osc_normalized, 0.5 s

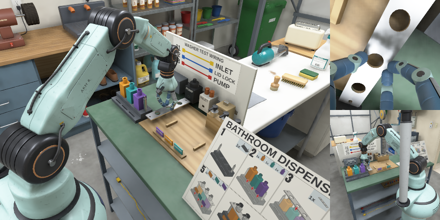R 598 78 50, 0 0 -100, 22 98 -1, 23, tips 0 -37 148, 8 8 148, -7 8 148. Base. Camera -121 -491 679, 63 51 -59, 63 -78 1

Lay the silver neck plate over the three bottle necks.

[-0.090, 0.037, 0.465, 0.002, -0.005, -0.048, 0.88, 0.000, 0.000, 0.000, 0.000, 0.000, 0.000, 0.000, 0.000, 0.000, 0.000, 0.000, 0.000]
